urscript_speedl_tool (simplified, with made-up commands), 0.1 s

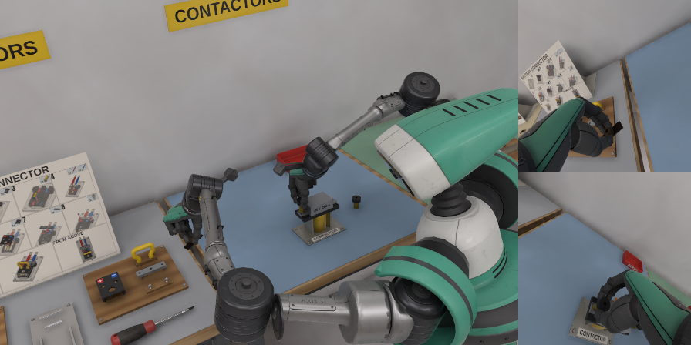R 44 779 1139, -1 100 0, -33 0 94, 18, tips 16 31 124, 24 62 125, 6 65 125, -10 43 56, -22 42 51. L -240 774 1007, 0 100 0, 77 0 -64, 8, tips 15 -35 125, 23 -59 125, 7 -57 126, -10 -43 56, -22 -42 51. Base. Camera 896, -5 51 86, 100 9 0

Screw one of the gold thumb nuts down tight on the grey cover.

right: speedl(in_tool([-0.003, -0.004, -0.001, 0.01, -0.01, 2.00]), a=5)
right: rq_move(247)
right: set_thumb([0.000, 0.000, 0.000])
right: set_index([0.000, 0.000, 0.000])
right: set_middle([0.000, 0.000, 0.000])
right: set_ring([0.000, 0.000, 0.000])
right: set_little([0.000, 0.000, 0.000])
left: speedl(in_tool([0.000, 0.000, 0.000, 0.00, 0.00, 0.00]), a=5)
left: rq_move(255)
left: set_thumb([0.000, 0.000, 0.000])
left: set_index([0.000, 0.000, 0.000])
left: set_middle([0.000, 0.000, 0.000])
left: set_ring([0.000, 0.000, 0.000])
left: set_little([0.000, 0.000, 0.000])
set_base([0.000, 0.000, 0.00])
